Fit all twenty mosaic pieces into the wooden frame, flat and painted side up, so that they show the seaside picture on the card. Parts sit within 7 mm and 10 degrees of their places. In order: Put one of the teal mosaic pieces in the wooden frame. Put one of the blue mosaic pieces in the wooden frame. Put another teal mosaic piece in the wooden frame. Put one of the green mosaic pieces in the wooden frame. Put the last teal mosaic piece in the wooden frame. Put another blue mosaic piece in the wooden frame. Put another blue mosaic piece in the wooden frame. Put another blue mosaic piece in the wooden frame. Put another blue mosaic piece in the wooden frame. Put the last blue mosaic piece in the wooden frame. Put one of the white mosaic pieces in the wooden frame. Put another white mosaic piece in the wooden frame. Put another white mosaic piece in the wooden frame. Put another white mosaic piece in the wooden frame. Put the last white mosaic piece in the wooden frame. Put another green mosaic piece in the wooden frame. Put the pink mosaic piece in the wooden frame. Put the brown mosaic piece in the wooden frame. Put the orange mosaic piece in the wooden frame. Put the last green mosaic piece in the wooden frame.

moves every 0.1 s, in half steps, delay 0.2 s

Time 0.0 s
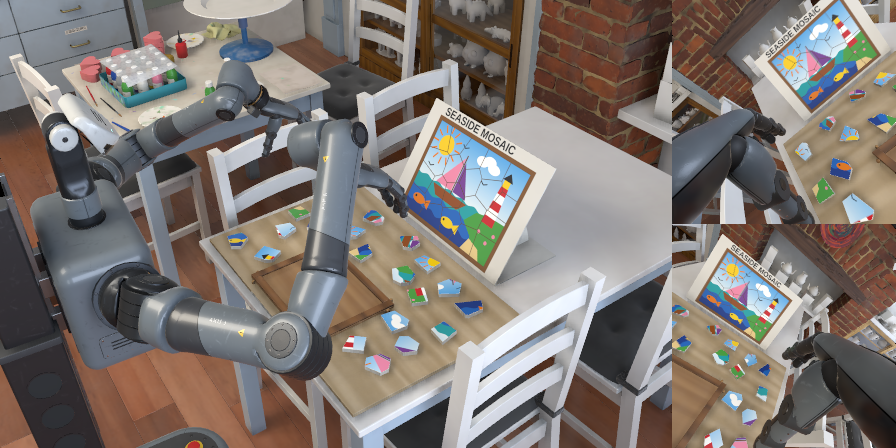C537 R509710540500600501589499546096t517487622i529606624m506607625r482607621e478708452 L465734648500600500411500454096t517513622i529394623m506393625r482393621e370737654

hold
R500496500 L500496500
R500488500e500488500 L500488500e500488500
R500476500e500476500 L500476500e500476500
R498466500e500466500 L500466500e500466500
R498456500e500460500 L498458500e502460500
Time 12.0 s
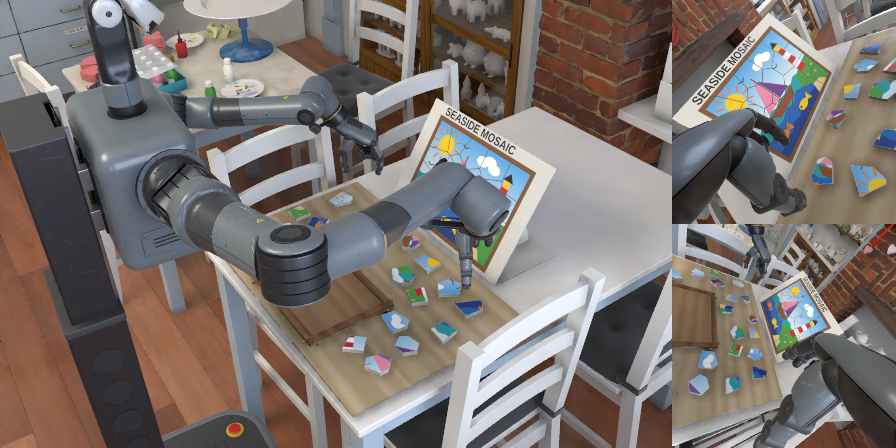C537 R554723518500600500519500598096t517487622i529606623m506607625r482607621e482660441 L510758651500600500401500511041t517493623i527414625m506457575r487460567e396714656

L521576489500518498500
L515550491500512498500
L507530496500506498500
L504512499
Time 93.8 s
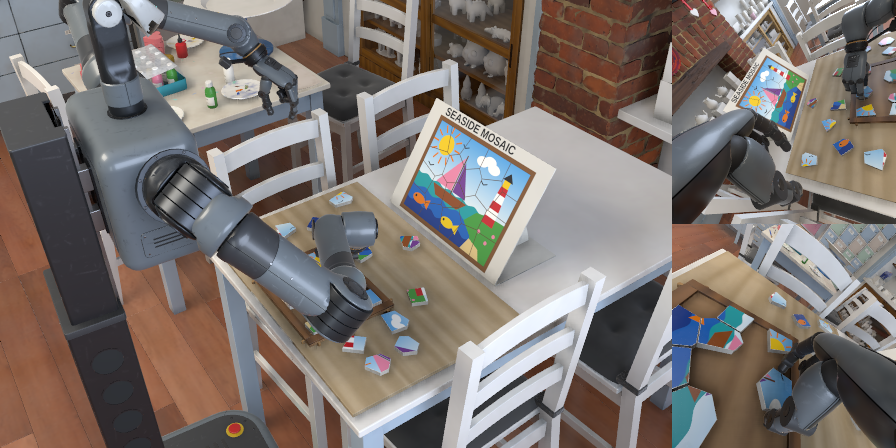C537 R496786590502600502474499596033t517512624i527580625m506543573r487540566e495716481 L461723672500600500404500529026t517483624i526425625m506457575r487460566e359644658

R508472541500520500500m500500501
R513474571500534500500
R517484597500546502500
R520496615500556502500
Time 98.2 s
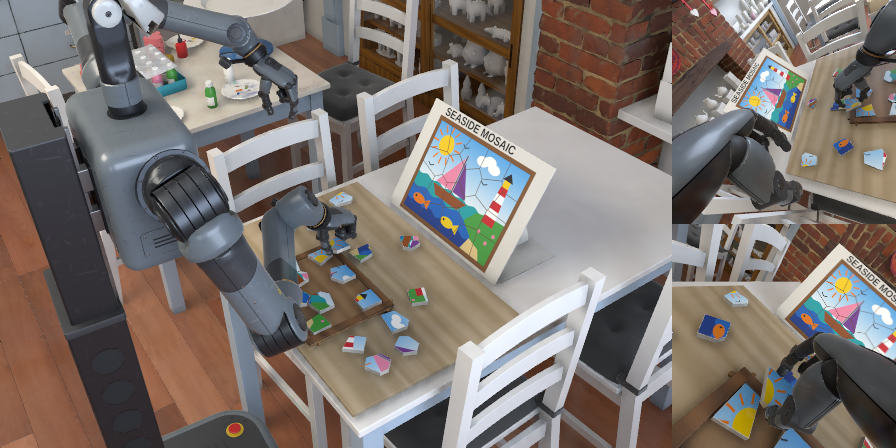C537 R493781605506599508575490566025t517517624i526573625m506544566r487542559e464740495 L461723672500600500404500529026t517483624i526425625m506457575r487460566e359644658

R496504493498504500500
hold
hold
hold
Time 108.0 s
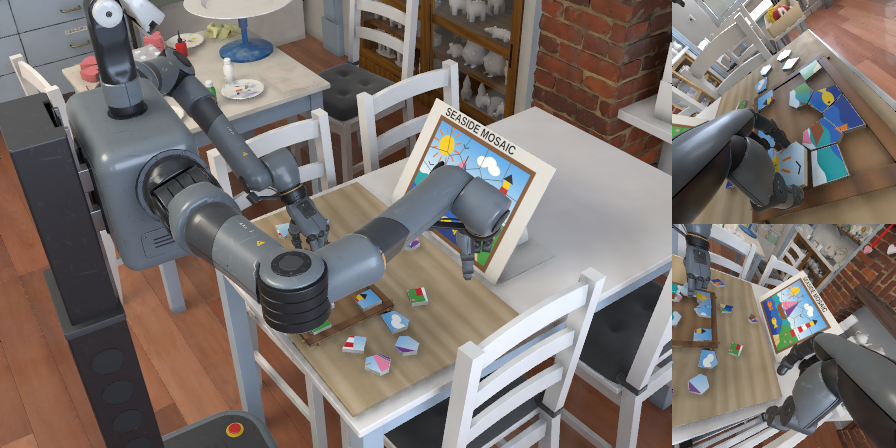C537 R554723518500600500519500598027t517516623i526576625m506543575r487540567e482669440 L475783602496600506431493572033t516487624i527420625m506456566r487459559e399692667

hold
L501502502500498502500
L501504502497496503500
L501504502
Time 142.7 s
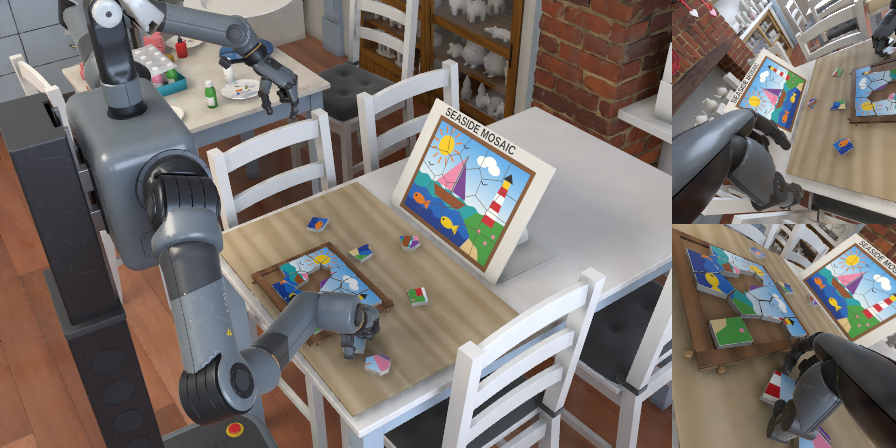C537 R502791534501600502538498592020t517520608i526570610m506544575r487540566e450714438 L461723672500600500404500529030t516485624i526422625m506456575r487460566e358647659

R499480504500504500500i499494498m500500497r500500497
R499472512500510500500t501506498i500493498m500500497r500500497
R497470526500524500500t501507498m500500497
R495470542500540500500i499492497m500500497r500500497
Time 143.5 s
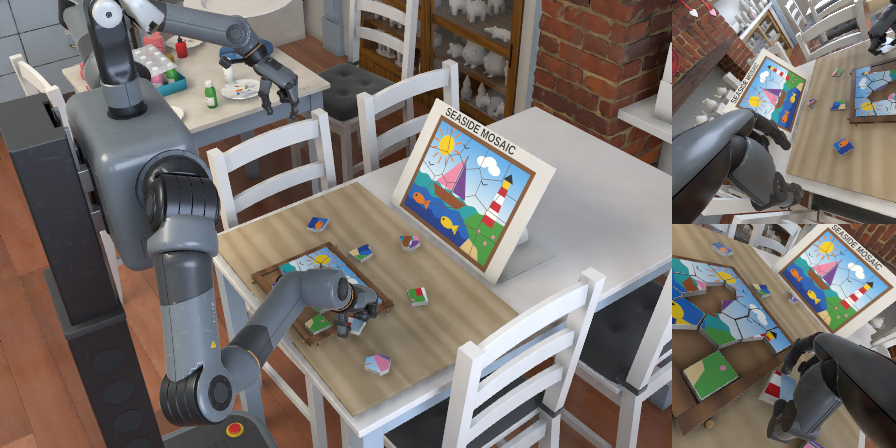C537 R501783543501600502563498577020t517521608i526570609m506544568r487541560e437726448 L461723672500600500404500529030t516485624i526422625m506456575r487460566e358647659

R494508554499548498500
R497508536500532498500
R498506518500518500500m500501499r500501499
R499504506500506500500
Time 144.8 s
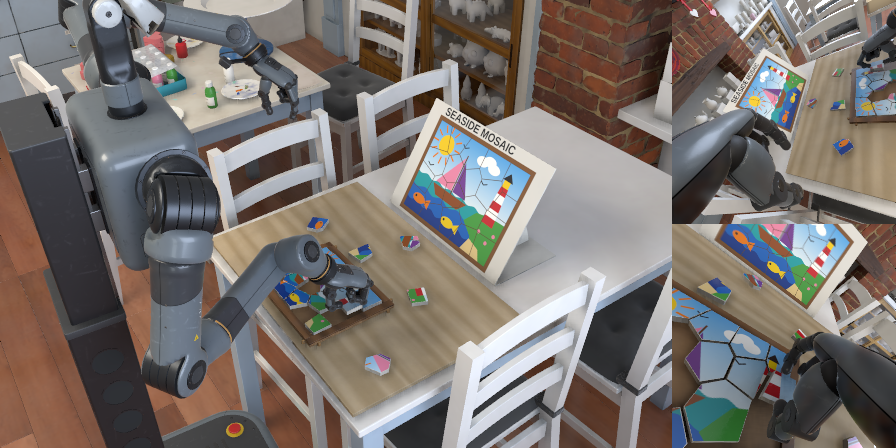C537 R499786559502600500593498536020t517521608i526570609m506545564r486543556e423741477 L461723672500600500404500529030t516485624i526422625m506456575r487460566e358647659

R500508500
hold
hold
Rt501505498i500494498
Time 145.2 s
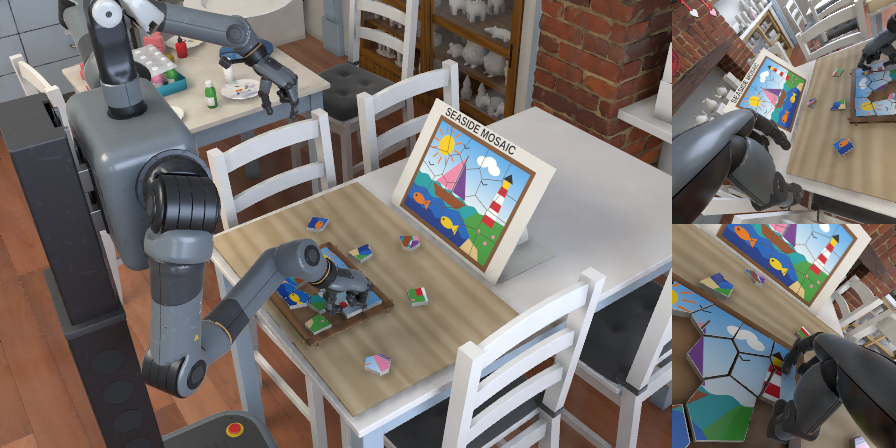C537 R499789559502600500593498536020t517521608i526570609m506545564r486543556e423741477 L461723672500600500404500529030t516485624i526422625m506456575r487460566e358647659

R500500500500500502500t500502499i500498499
Rt500499500i500501500
Rt500498500
Rt500497500i500502500
Rt500495500i501506500m500499503r500499503
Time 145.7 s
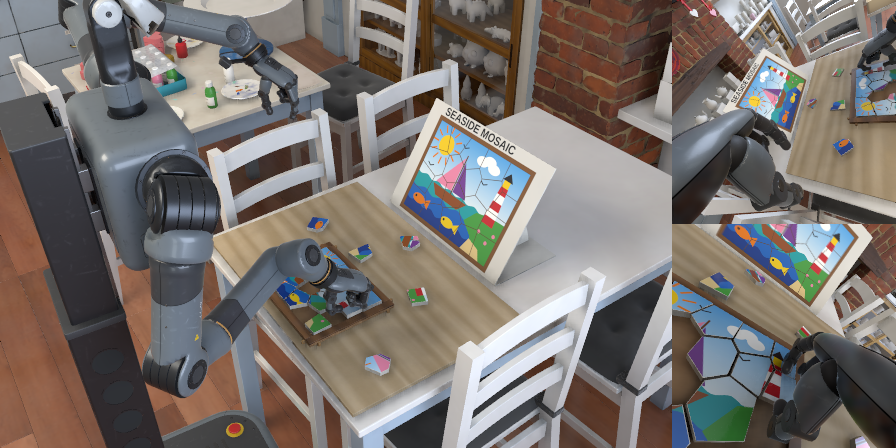C537 R499789559501600499593499536020t517521608i526570609m506545564r486543556e423741477 L461723672500600500404500529030t516485624i526422625m506456575r487460566e358647659

Rt500495500i501507500m500499507r500499505
Rt500497500m500499507r500499505
Rm500500506r500499506
Rm500500505r500499505
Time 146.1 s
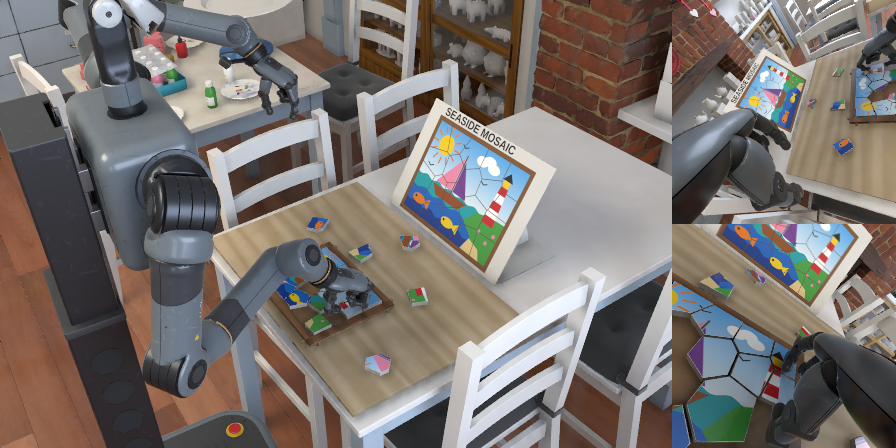C537 R499789559501600499593499536027t517516608i527575609m506544567r487542559e423741477 L461723672500600500404500529030t516485624i526422625m506456575r487460566e358647659

Rr500499504
hold
Rr500500501
Rr500500501
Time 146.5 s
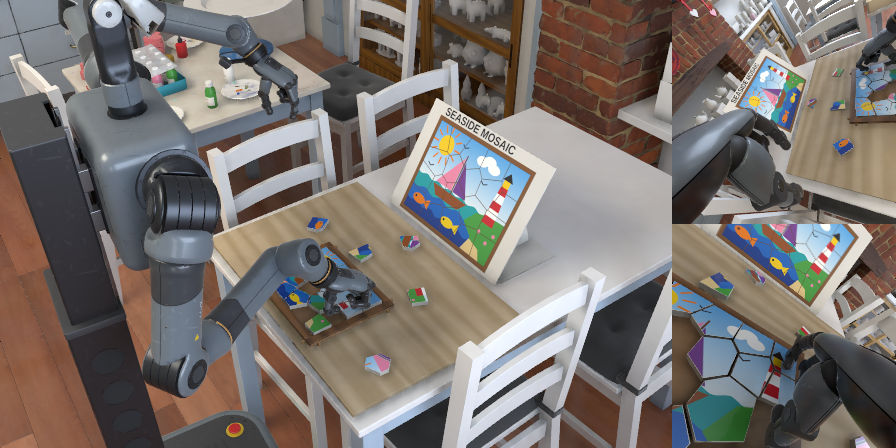C537 R499789559501600499593499536030t517515608i527578609m506543574r487540566e423741477 L461723672500600500404500529030t516485624i526422625m506456575r487460566e358647659

R500498500
R500492500
R502486500500498500500
R510480502500492500500
R522478503500482500500
R541480508500466500500
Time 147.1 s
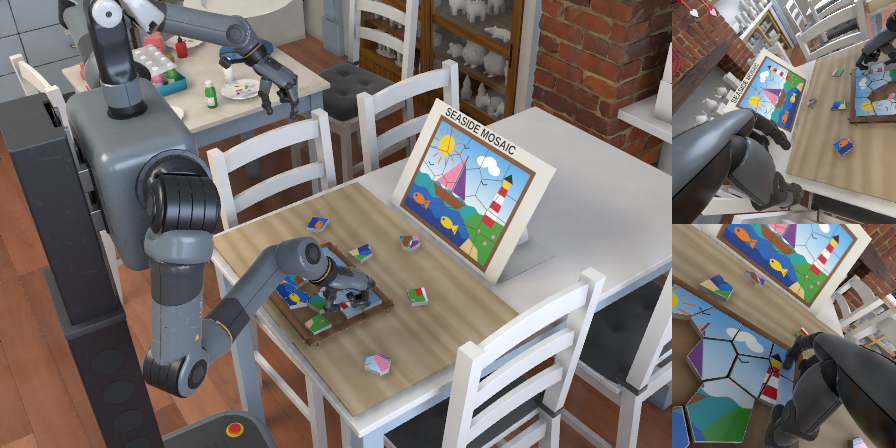C537 R499787559501600500593499536030t517515608i527578609m506543575r487540567e423741477 L461723672500600500404500529030t516485624i526422625m506456575r487460566e358647659

R560484515502450500500
R576492519502436500500
R583498521502428500500
R590500521502424500500
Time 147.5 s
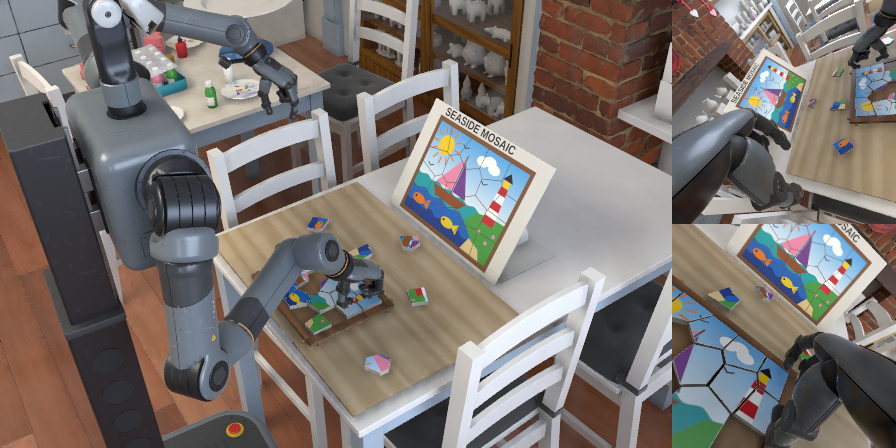C537 R507783561501600500582499558030t517515608i527578609m506543575r487540567e436741474 L461723672500600500404500529030t516485624i526422625m506456575r487460566e358647659

R590500521502426500500
R582504519502434500500
R571510514502444500500
R551510511502460500500
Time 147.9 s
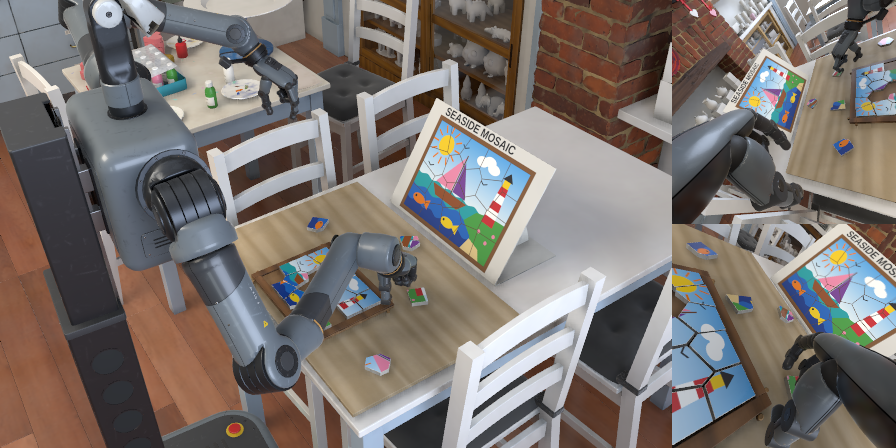C537 R526783566501600501539499592030t517515608i527578609m506543575r487540567e468733469 L461723672500600500404500529030t516485624i526422625m506456575r487460566e358647659

R531508508502474500500
R514504502
hold
R500500498500500500500
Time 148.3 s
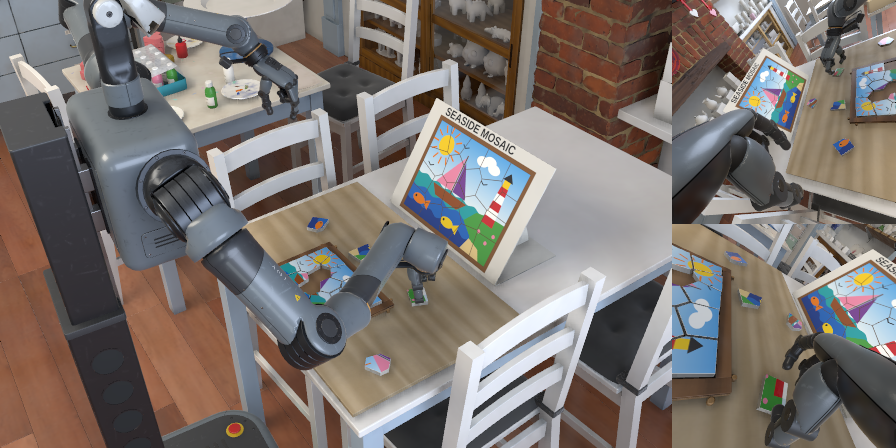C537 R538785569500600502508498600030t517515608i527578609m506543575r487540567e483725475 L461723672500600500404500529030t516485624i526422625m506456575r487460566e358647659

hold
R500502500
hold
hold
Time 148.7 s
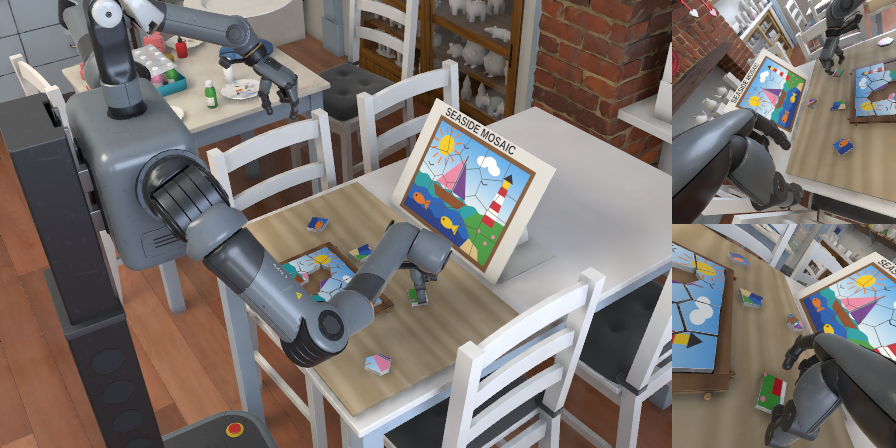C537 R538785569500600502506498600030t517515608i527578609m506543575r487540567e484724475 L461723672500600500404500529030t516485624i526422625m506456575r487460566e358647659

R498500500
hold
hold
hold
R500506500t500497503i500502503
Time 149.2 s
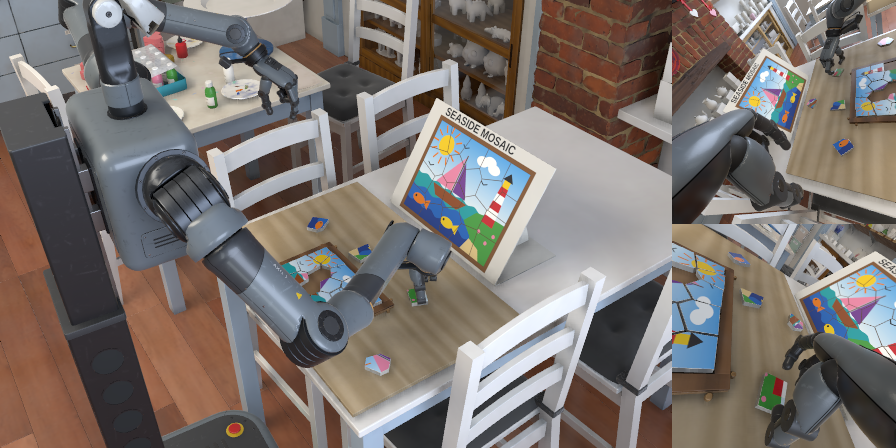C537 R538785569500600502507498600030t517515608i527578609m506543575r487540567e484724475 L461723672500600500404500529030t516485624i526422625m506456575r487460566e358647659

R498512500
R498518501500498500500t500498502i500502502
R500520502
R500518500
R500514500
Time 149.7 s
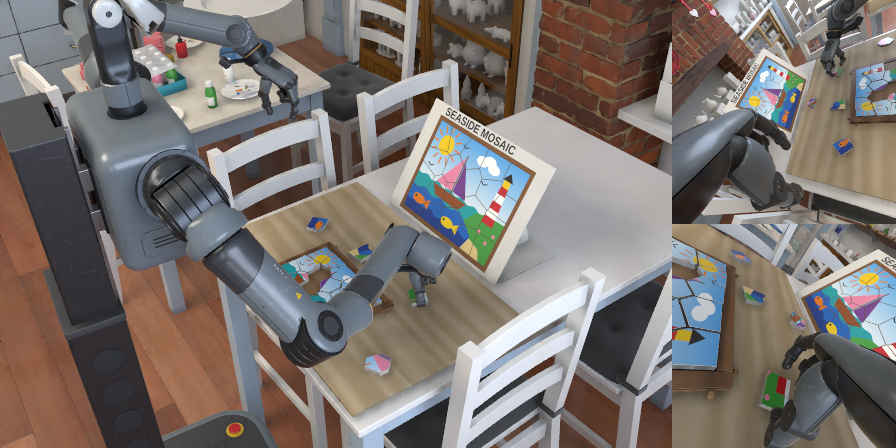C537 R538787569500600502506498600033t517512611i527580612m506543575r487540567e484725476 L461723672500600500404500529030t516485624i526422625m506456575r487460566e358647659

R500508500
hold
hold
hold
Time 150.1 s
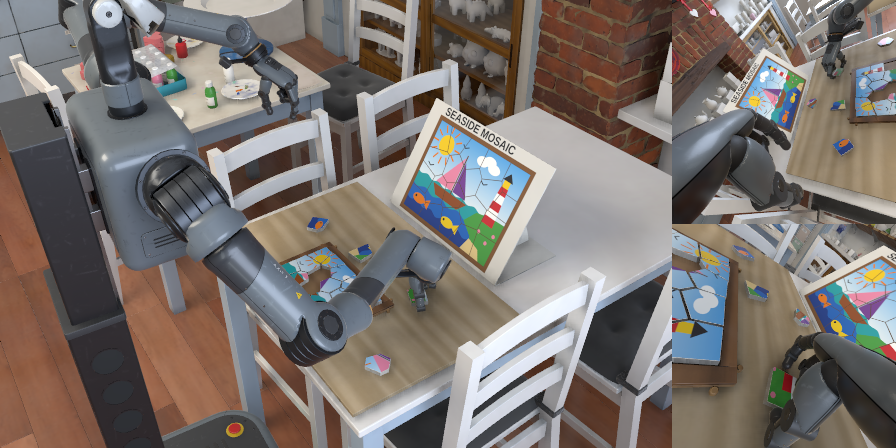C537 R538791569500600502506498600033t517512611i527580612m506543575r487540567e483726477 L461723672500600500404500529030t516485624i526422625m506456575r487460566e358647659

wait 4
Rt500505497i499495497
hold
hold
Rt501504499i500497499
Rt500505500i499495500
Rt500505500
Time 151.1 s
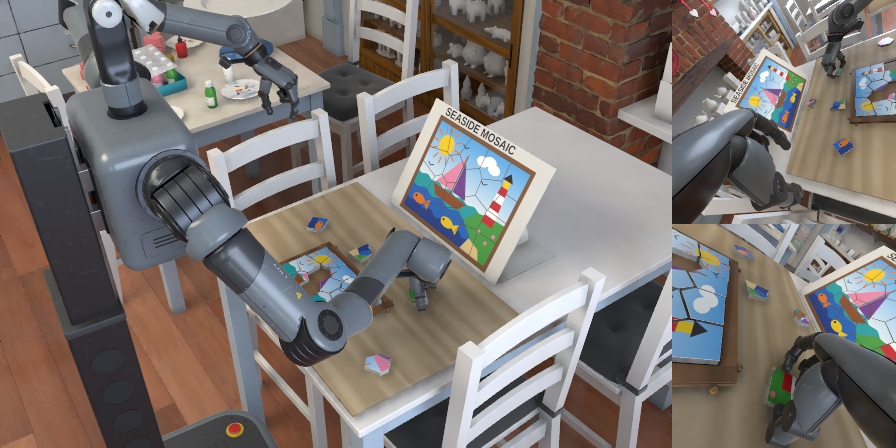C537 R538791569500600502506498600026t517517608i527575609m506543575r487540567e483726477 L461723672500600500404500529030t516485624i526422625m506456575r487460566e358647659

Rt500501500i500499500
Rt501503499i500497498m500500499r500500498
R500496498m500500497r500500497
R500488500t501505499i500495499
R494480499500498500500m500500497r500500497
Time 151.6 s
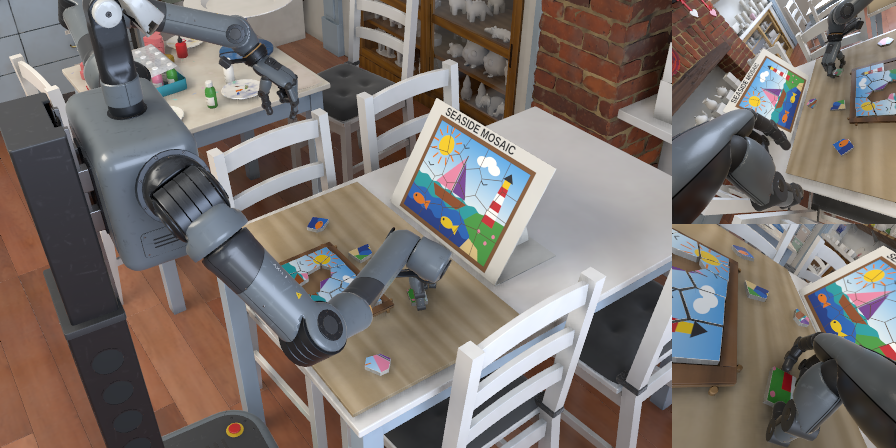C537 R538790569500600502506498600024t517518608i526574609m506544574r487540566e483726477 L461723672500600500404500529030t516485624i526422625m506456575r487460566e358647659

R483474496500496500500t500506499i499494499m500500497r500500497
R464470489502490500500t500507499i499493498m500500497
R438470482502484500500t500508498m500500497r500500497
R415476476500478502500t501508498i499492497m500500497
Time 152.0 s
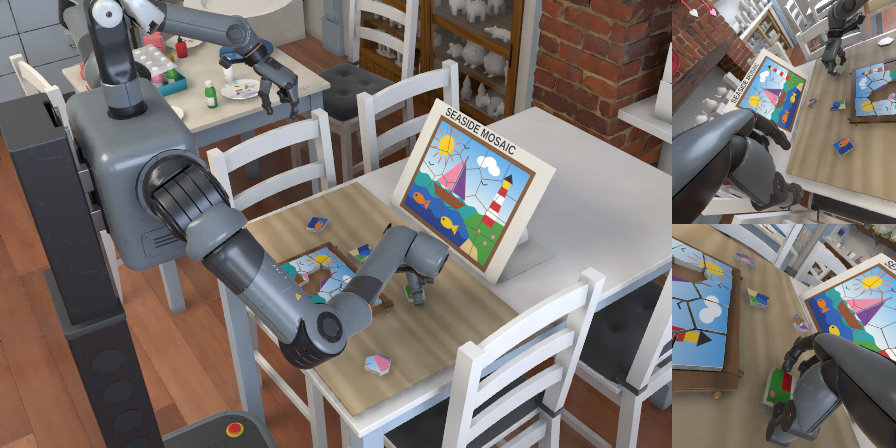C537 R535786568500600502503498600024t517518608i526574610m506544570r487540562e483725474 L461723672500600500404500529030t516485624i526422625m506456575r487460566e358647659

R400488472498472501500
R392496471500470500500m500500497r500501498
R390500468500470500500
R398504470500472502500
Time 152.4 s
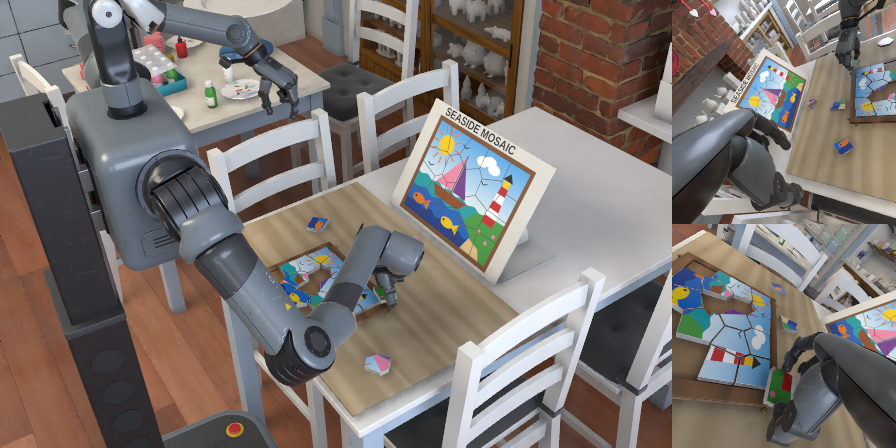C537 R516782563500600502485498599024t517518608i526574610m506544567r487540560e478723464 L461723672500600500404500529030t516485624i526422625m506456575r487460566e358647659

R407508474500474502500m500501498r500501498
R428510482500480502500
R452510486500488502500
R475508492500492502500
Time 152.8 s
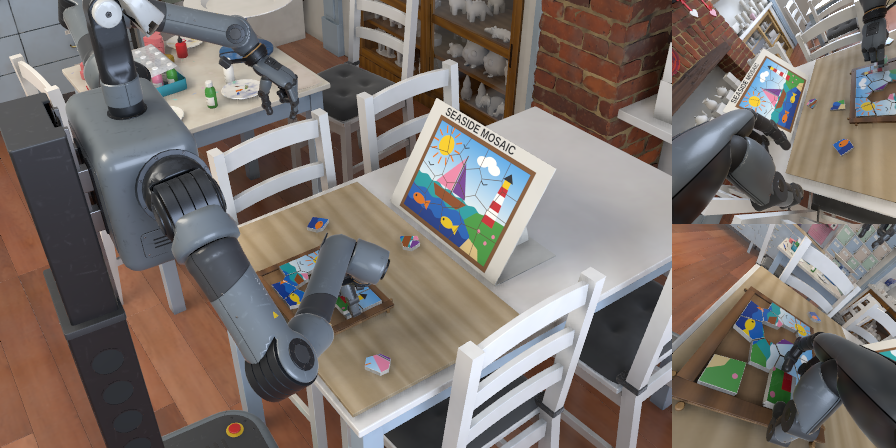C537 R495783557500600502466498594025t517518608i526574610m506544564r487542557e472720454 L461723672500600500404500529030t516485624i526422625m506456575r487460566e358647659

R490504498
hold
hold
hold
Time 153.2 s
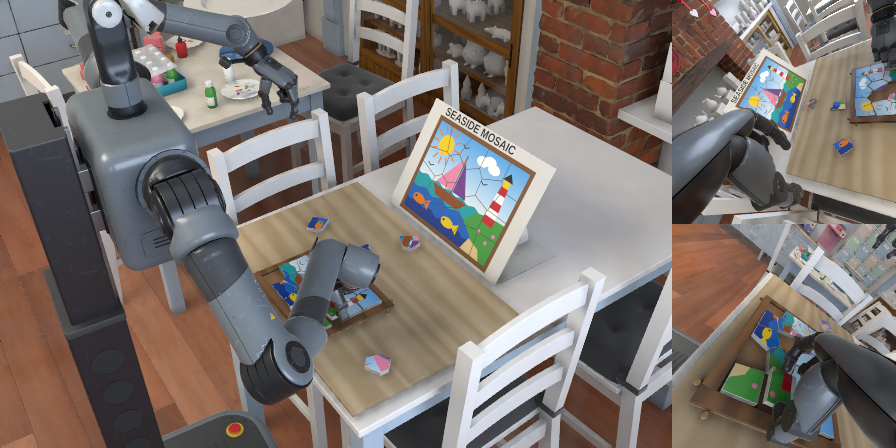C537 R490784555499600502462498592025t517518608i526574610m506545563r487542557e470720452 L461723672500600500404500529030t516485624i526422625m506456575r487460566e358647659

R500500500
R500504500498500501500
R500508500
R500508500
R500510500
R500512500
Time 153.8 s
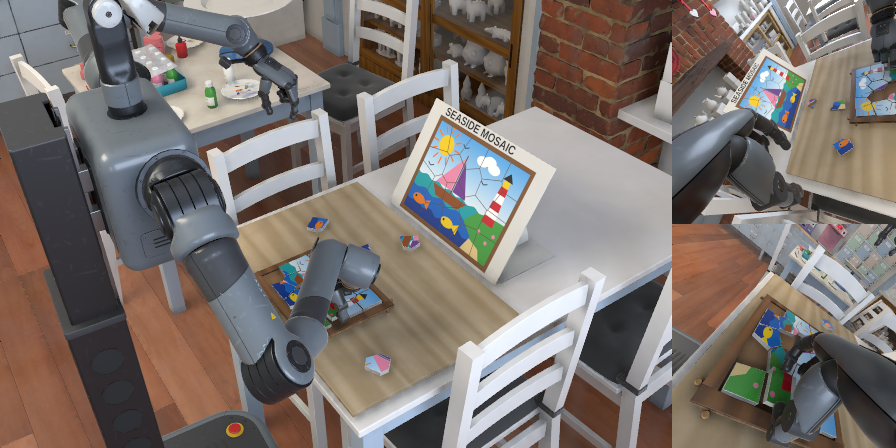C537 R490785555498600500462499592025t517518608i526574610m506545563r487542557e471720453 L461723672500600500404500529030t516485624i526422625m506456575r487460566e358647659

R500510500
R500508500
hold
hold
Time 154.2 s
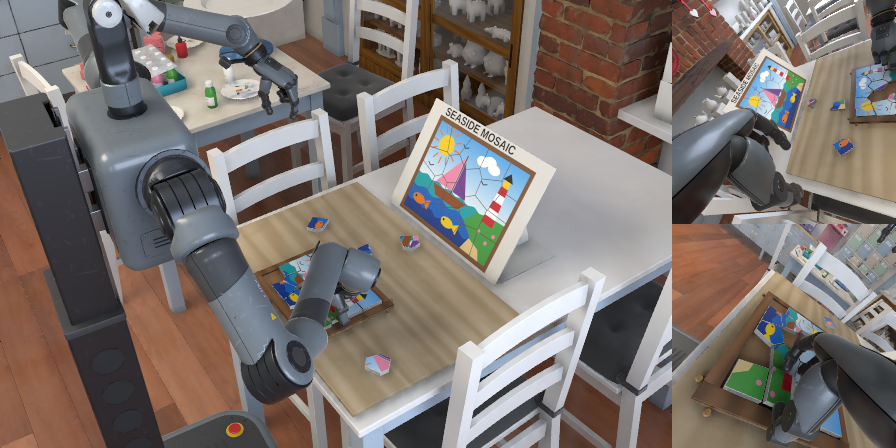C537 R490788555498600501462499592025t517518608i526574610m506545563r487542557e470721454 L461723672500600500404500529030t516485624i526422625m506456575r487460566e358647659

hold
Rt501504499i500496498
Rt499500500i500499500
Rt500499500i500501500
Rt500498500i500502500
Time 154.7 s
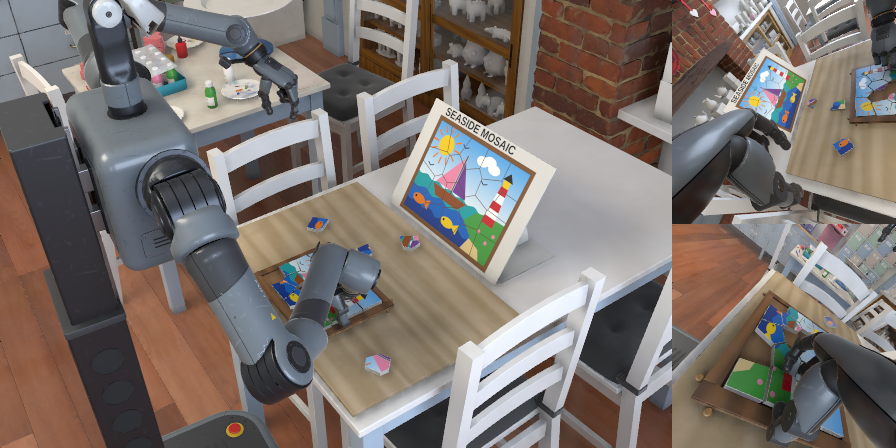C537 R490788555498600501462499592025t517518608i526574609m506545563r487542557e470721454 L461723672500600500404500529030t516485624i526422625m506456575r487460566e358647659

Rt500497500i500504500m500500501r500500501
Rt500497500m500499505r500499505
Rm500500506r500498506
Rt501499500m500500506r500498506
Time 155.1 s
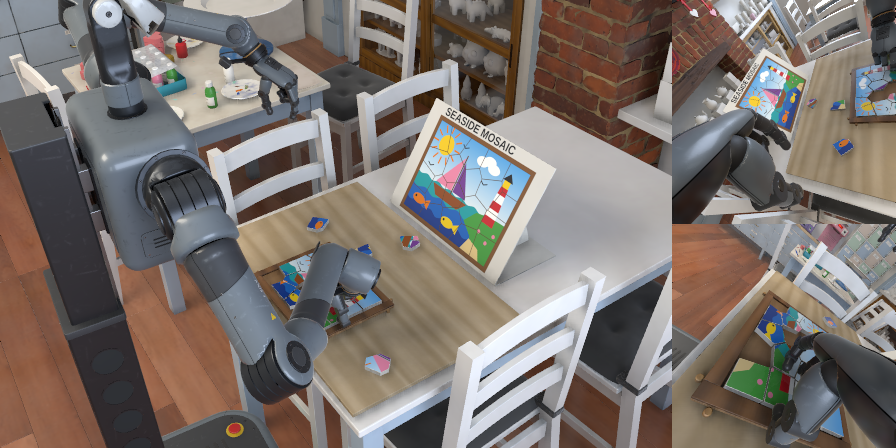C537 R490788555498600501462499592028t516516608i527577609m506545564r487542557e470721454 L461723672500600500404500529030t516485624i526422625m506456575r487460566e358647659

Rm500500506r500499505
Rm500500505r500500504
Rm500500504
hold
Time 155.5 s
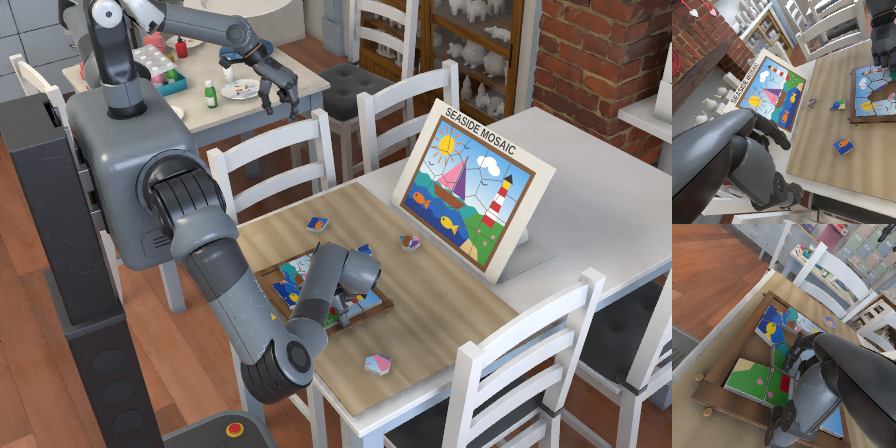C537 R490788555498600501462499592030t517514608i527578609m506544571r487540564e470721454 L461723672500600500404500529030t516485624i526422625m506456575r487460566e358647659

R500496500r500500501
R500490500
R504484493
R511478482500502500500
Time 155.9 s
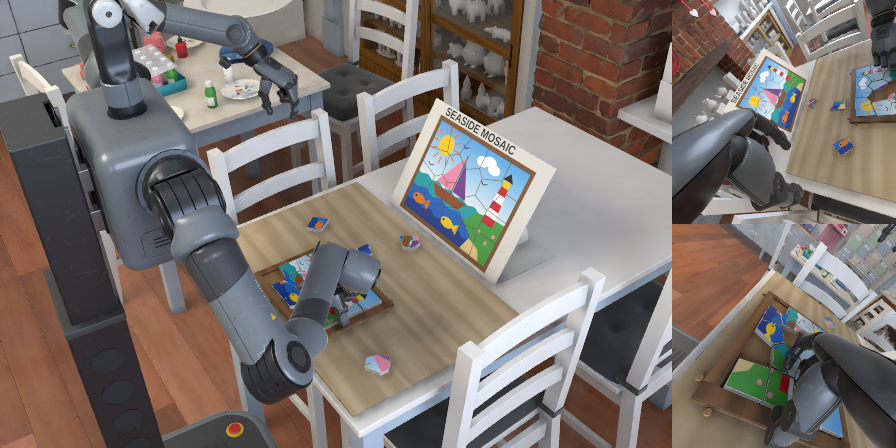C537 R490788555498600501462499592030t517514608i527578609m506544575r487540566e470721454 L461723672500600500404500529030t516485624i526422625m506456575r487460566e358647659

R522480460500506500500
R539484438500508500500e489462460
R553490414500510500500e485452453
R563496398502512500500e484446450
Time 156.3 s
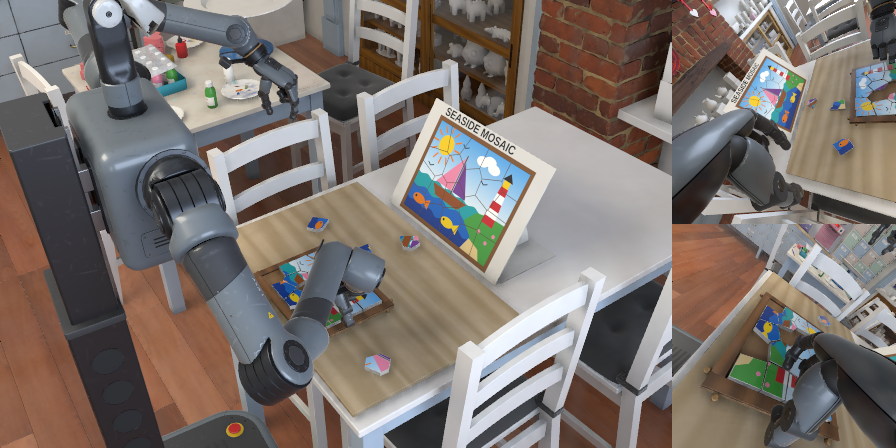C537 R494783549499600501464499593030t517514608i527578609m506544575r487540567e470717450 L461723672500600500404500529030t516485624i526422625m506456575r487460566e358647659

R565504399502512500500
R559510408500510500500
R545512427498508500500
R531512452498506500500
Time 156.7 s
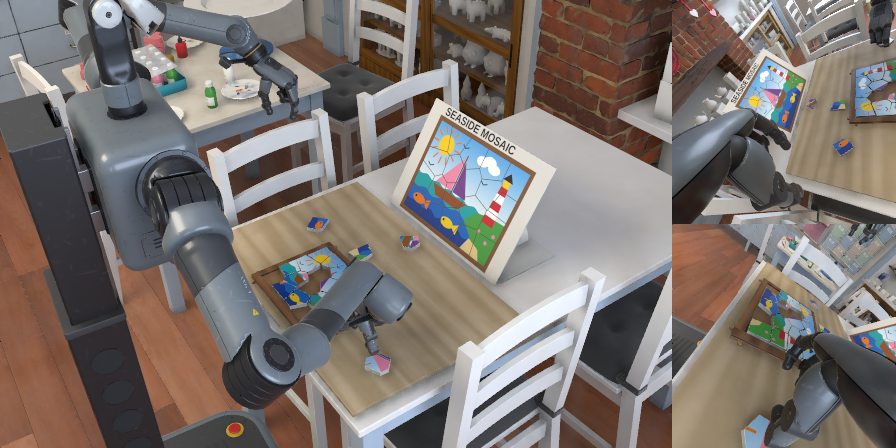C537 R507783528499600502472497596030t517514608i527578609m506544575r487540567e467706440 L461723672500600500404500529030t516485624i526422625m506456575r487460566e358647659

R517508475
R506502491
R500500498500500500500
hold
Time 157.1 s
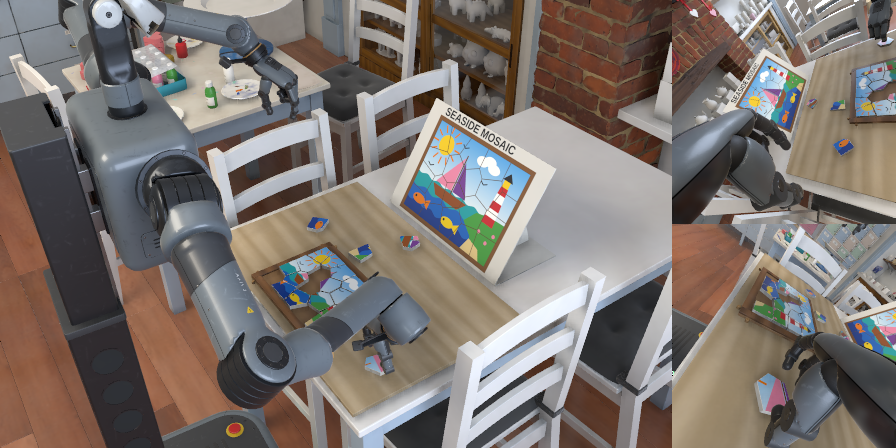C537 R513785519499600502476498597030t517514608i527578609m506544575r487540567e465703437 L461723672500600500404500529030t516485624i526422625m506456575r487460566e358647659

hold
R498506500t500497503i500503504
R498512500
R500518500t500498503
R500520500
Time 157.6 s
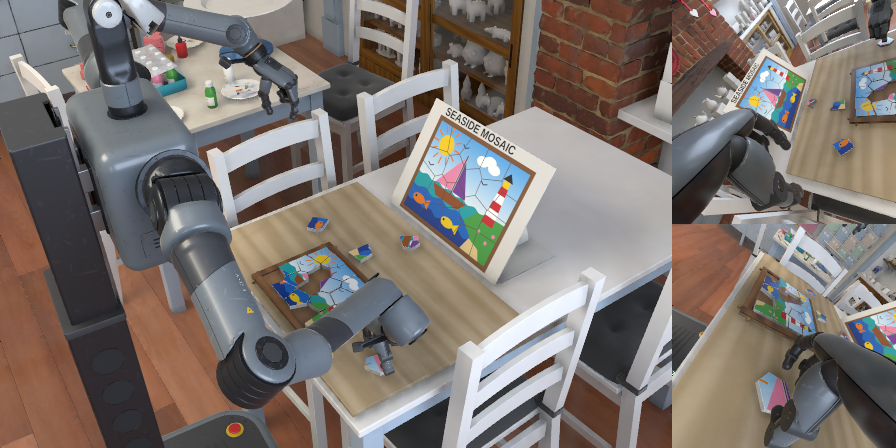C537 R513786519499600502476498597032t517513610i527580612m506544575r487540567e465703437 L461723672500600500404500529030t516485624i526422625m506456575r487460566e358647659

R500518500t500500501
R500514500
R500508500500502498500
hold
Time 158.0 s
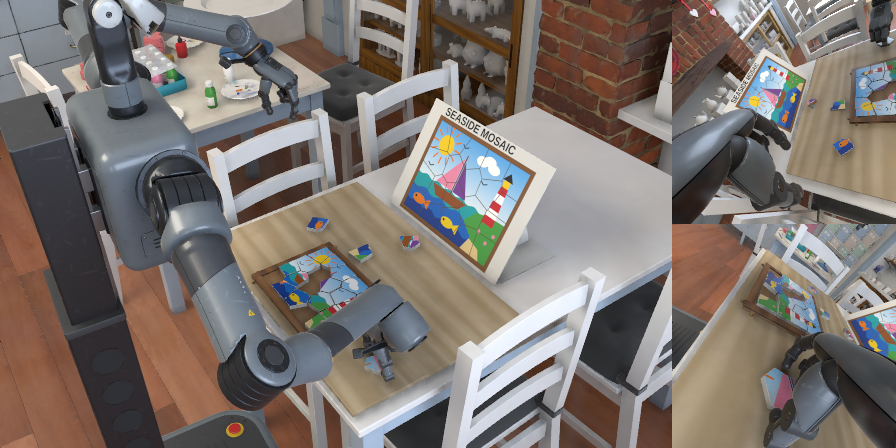C537 R513790519499600502476498597034t517512612i527581613m506544575r487540567e465705439 L461723672500600500404500529030t516485624i526422625m506456575r487460566e358647659

R498500500500500500500
hold
Rt500503496i500498496
Rt500505496i500495496
hold
Rt500504499i500496499
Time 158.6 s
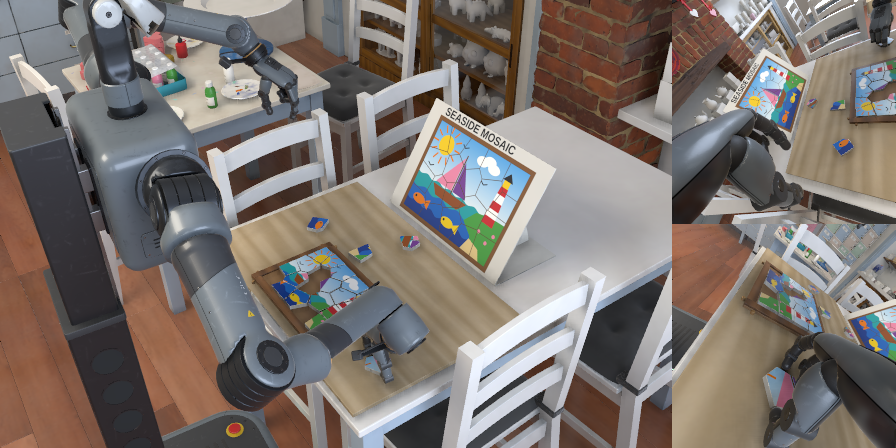C537 R513790519499600502476498597034t517512611i527580613m506544575r487540567e465706439 L461723672500600500404500529030t516485624i526422625m506456575r487460566e358647659

Rt500505499i500496499
Rt500505500i499495500
Rt500501499i500498499
Rt501503499i500496499m500500499r500500499
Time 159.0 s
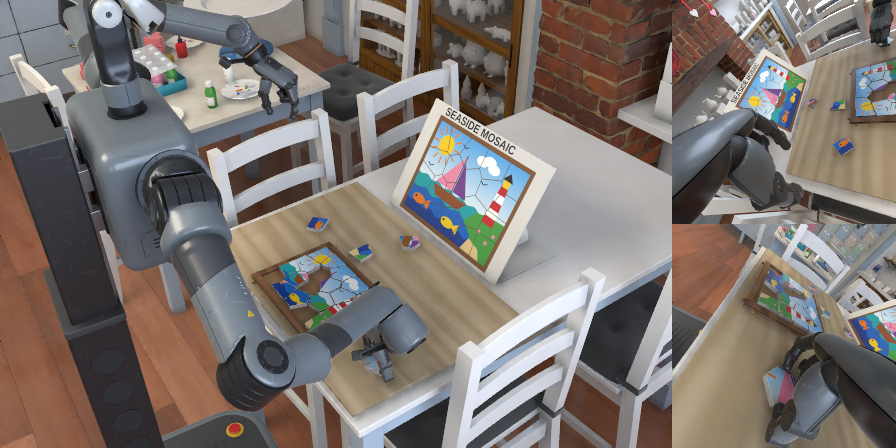C537 R513790519499600502476498597026t517517608i527575609m506544575r487540567e465706439 L461723672500600500404500529030t516485624i526422625m506456575r487460566e358647659

Rt501506498i500493497m500500497r500500497
Rt501508498
Ri499492497m500500497r500500497
R500492500m500500497r500500497
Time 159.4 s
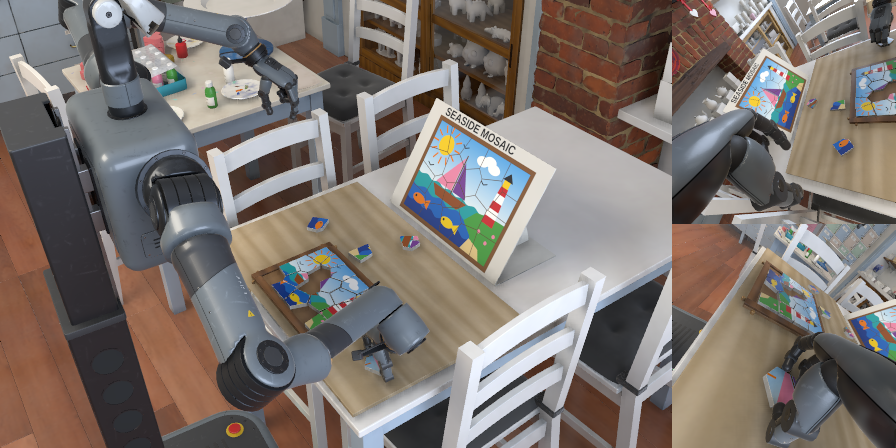C537 R513790519499600502476498597026t517517608i527575609m506544574r487540566e465706439 L461723672500600500404500529030t516485624i526422625m506456575r487460566e358647659

R500484502500502500500m500500497r500500497
R498476510500508500500m500500497r500500497
R491472520500516500500
R481472541500532500500m500500497r500500497
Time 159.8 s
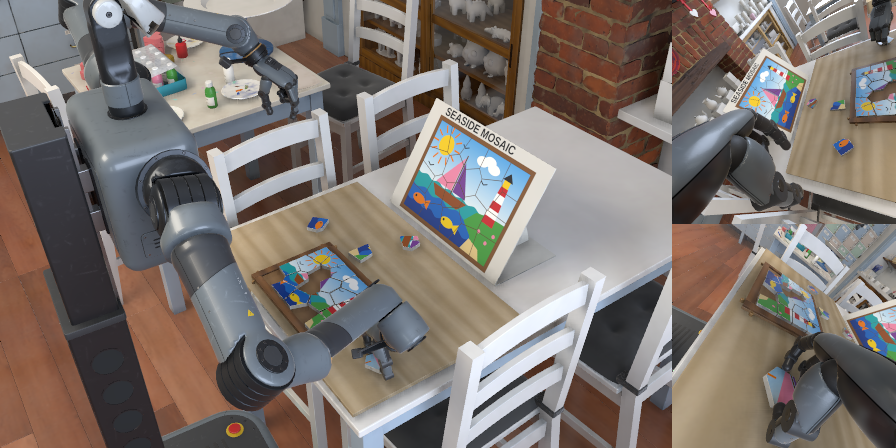C537 R513789519499600502477498597026t517517608i527575609m506544570r487540562e465705438 L461723672500600500404500529030t516485624i526422625m506456575r487460566e358647659

R472474561500548500500
R464484576500558500500e446554511
R462492585500562498500m500500497r500501499e419596535
R461496589500568498500e394620568
